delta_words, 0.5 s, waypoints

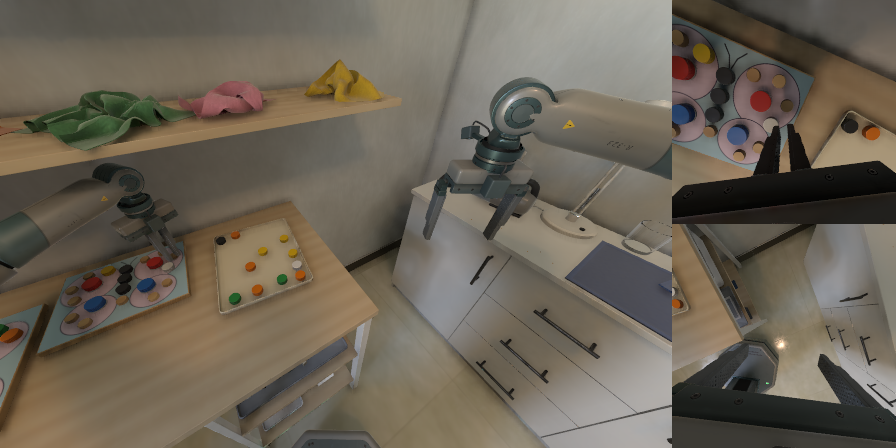R 277 344 372, 0 100 0, 100 0 -1, 128. L -507 521 466, 0 100 0, 48 0 88, 13. Base. Camera 585, 0 65 76, 100 0 0

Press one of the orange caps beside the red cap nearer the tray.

R right 1 down 1 away 1 tipaway 0 L right 123 down 13 away 133 cw 32 open 26 B500500500
